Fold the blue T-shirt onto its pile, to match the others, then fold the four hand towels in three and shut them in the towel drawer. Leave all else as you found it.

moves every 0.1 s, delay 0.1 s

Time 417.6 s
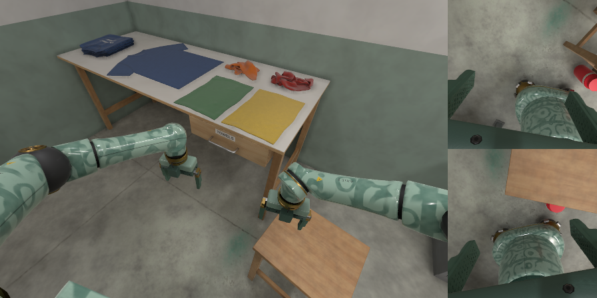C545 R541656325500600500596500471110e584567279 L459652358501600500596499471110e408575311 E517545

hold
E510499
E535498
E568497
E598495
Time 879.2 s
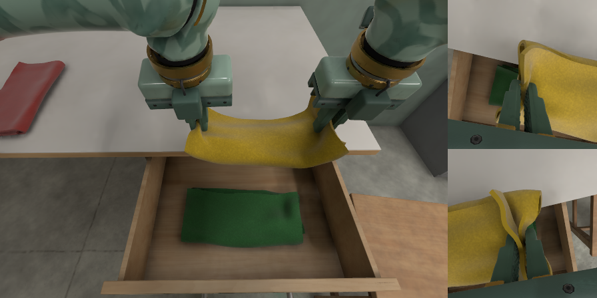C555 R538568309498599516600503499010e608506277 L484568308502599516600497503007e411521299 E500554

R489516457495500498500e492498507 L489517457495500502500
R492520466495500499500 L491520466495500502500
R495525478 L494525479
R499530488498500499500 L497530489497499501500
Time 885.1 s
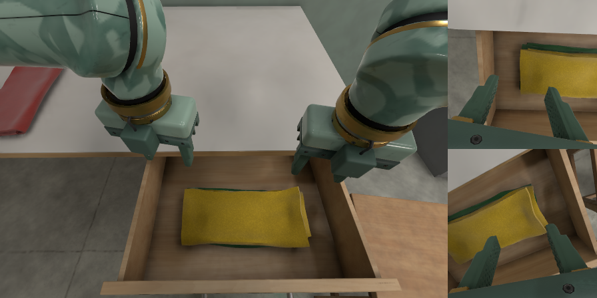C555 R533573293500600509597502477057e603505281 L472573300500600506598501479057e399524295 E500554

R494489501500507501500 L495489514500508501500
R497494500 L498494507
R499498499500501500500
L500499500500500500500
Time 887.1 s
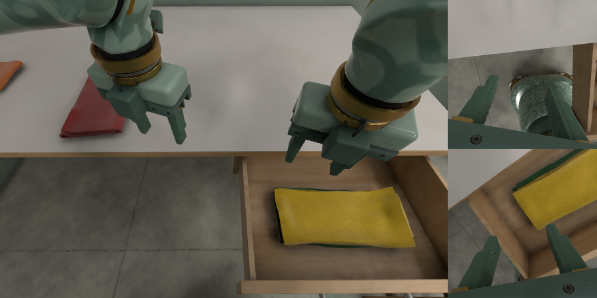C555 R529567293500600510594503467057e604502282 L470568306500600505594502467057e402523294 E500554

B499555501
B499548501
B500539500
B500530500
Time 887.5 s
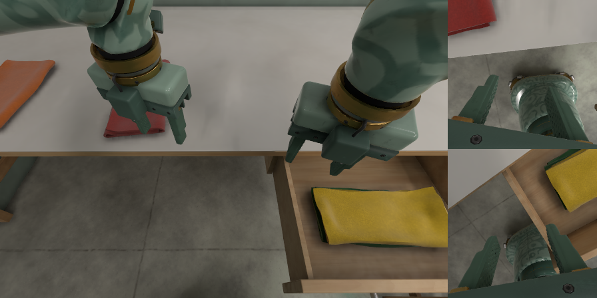C555 R530567293500600510594503467057e603502282 L470568306500600505594501467057e401523294 E500554

B500521500
B500510500
B501503500
B503502500
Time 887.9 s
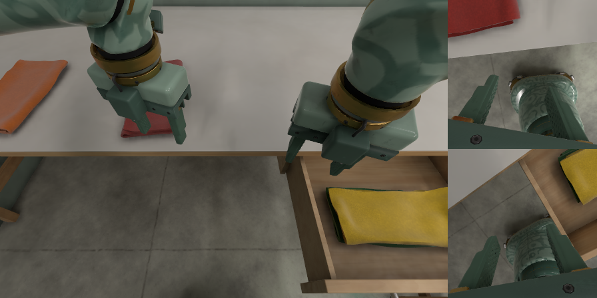C555 R530567293500600510594503467057e601502282 L470568306500600505594501467057e399523294 E500554

B505504500
B508506501
B511508500
B513510500
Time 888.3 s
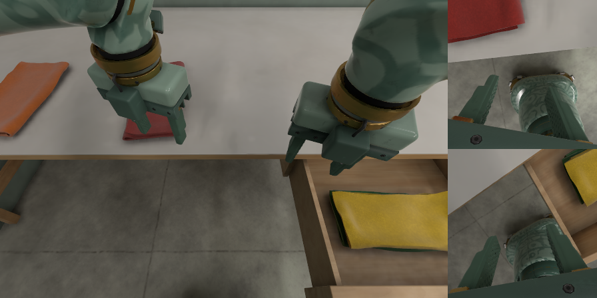C555 R529567293500600510594503467057e601502281 L470568306500600505594502467057e399523294 E500554

B515512500
B517513500
B518514500
B519516500
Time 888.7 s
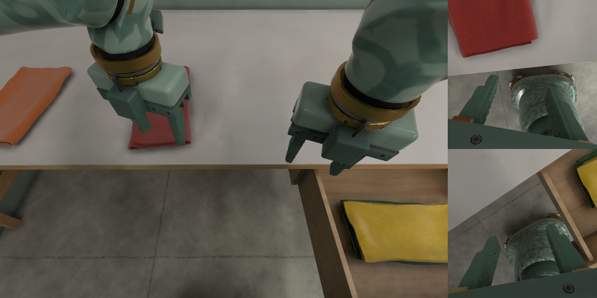C555 R529567293500600510594503467057e601502281 L470568306500600505594502467057e399523293 E500554

B521517500
B522517500
B522517500
B521517500
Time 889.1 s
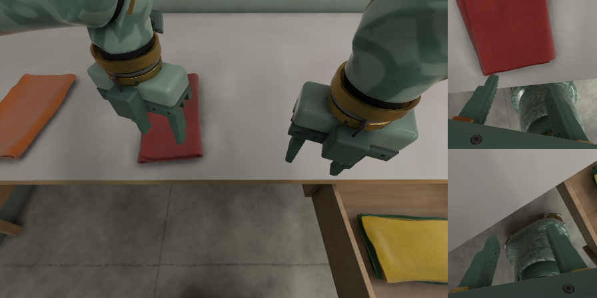C555 R529567293500600510594503467057e601502280 L470568306500600505594502467057e399523293 E500554

B521517500
B521517500
B520516500
B518515500
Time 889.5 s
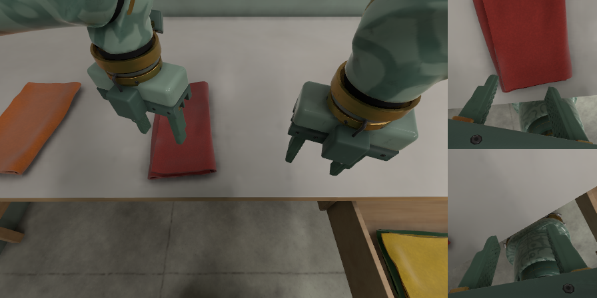C555 R529567293500600510594503467057e601502281 L470568306500600505594502467057e399523293 E500554

B516513500
B515512500
B513510500
B511508500
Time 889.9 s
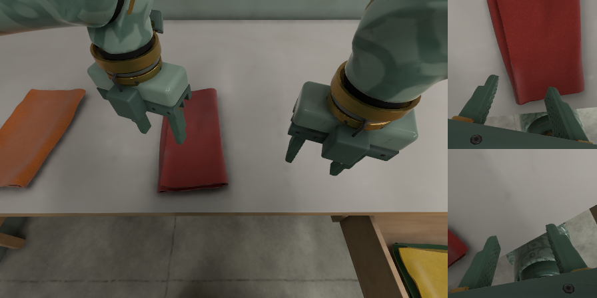C555 R529567293500600510594503467057e601502281 L470568306500600505594502467057e399523293 E500554

B508506500
B505505500
hold
hold
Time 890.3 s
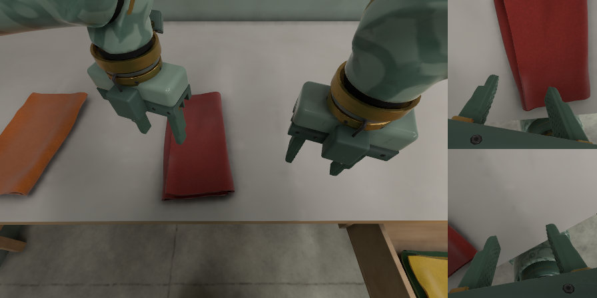C555 R529567293500600510594503467057e601502282 L470568306500600505594502467057e399523294 E500554

hold
hold
hold
R496500498500503501496 L500500505500503500496
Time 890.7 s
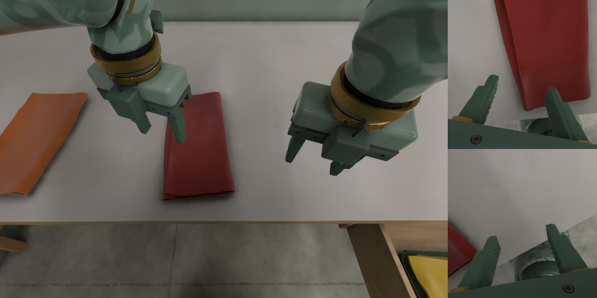C555 R529567293500600510594503467057e600502282 L470568306500600505594502467057e398523294 E500554

R492501496500507501500 L500501512499507499500
R486502495499510502500 L499502520498511499500
R482502494499513502500 L498503526497513499500
R481502493499515503500 L498503529497515499500
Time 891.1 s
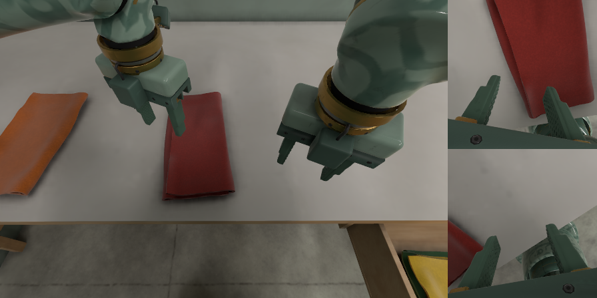C555 R525568292499600509590505456057e598502284 L469568313502600503590500456053e399526295 E500554

R481502493500515503500 L498502529498515498500
R481502493500514503500 L498502528498515498500e509516505
R481502493499515503500 L499503528498515498500
R481502493499515503500 L500503527498515499500
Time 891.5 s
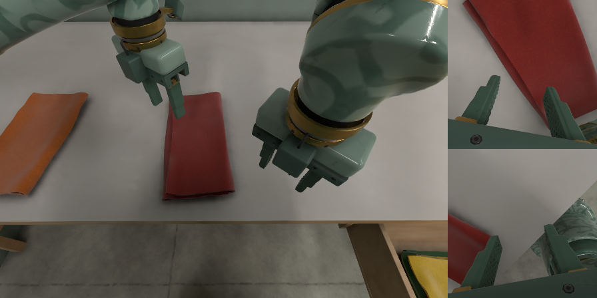C555 R517569289498600509578507437053e590503289 L469570326505600497577495437053e402532297 E500554

R480503493499514503500 L501503525499515499500
R480503493499514503500 L501504522499515498500
R480503493500515503500 L502504520498515498500
R480505496501515503500 L504505518498515499500
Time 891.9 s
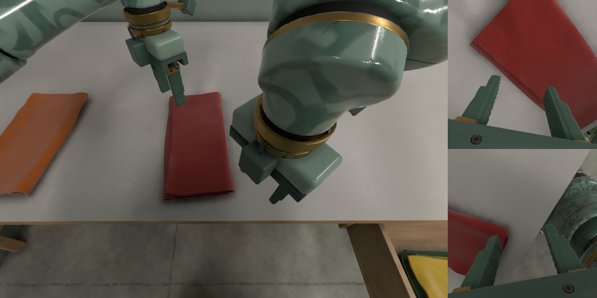C555 R508571286495600508561509422053e582504294 L469571336506600492561490421053e408536300 E500554

R479506499502515502500 L506506516499515500500
R478508502502515501500 L508508514499515500500
R477509504502515501500 L508509514499515499500
R476510507502515501500 L509510513499515499500
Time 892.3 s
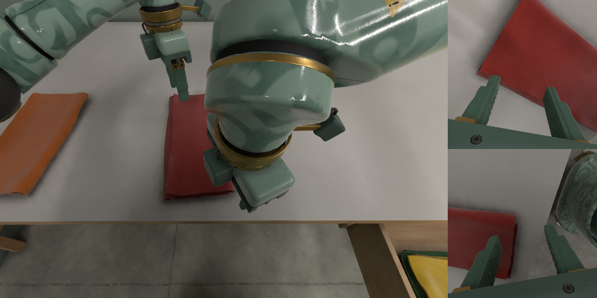C555 R499574287496599511542512410053e571506297 L472575343505599488542487410053e417539302 E500554

R476511509502515501500 L510511512499515500500
R476511509502515501500 L510511512499515500500
R477510508503514501500 L509510512499515499500
R481508506502511501500 L507508510500512499500
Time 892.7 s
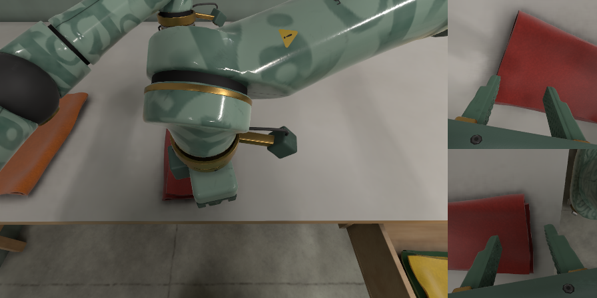C555 R489579290498599515520515403053e559508300 L476579349503599484520483403053e427542304 E500554

R486506504502508501500 L505506507500509500500
R493502502501505501500
R498500500
hold
